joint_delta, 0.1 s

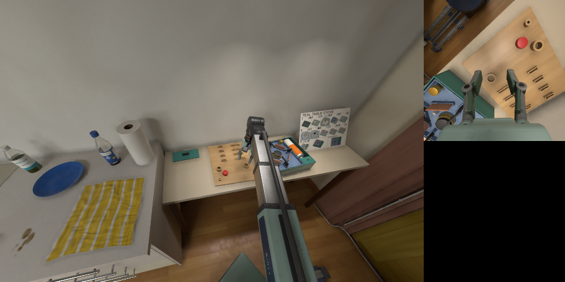R joints -45 95 130 130 6 -109 24, 505 485 132, -23 -9 -97, -37 93 0, 50. Torso joints 596. Base. Camera 10 231 789, 48 53 -70, 74 -67 0

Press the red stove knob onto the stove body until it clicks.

R430497482482451564344500 B500500500
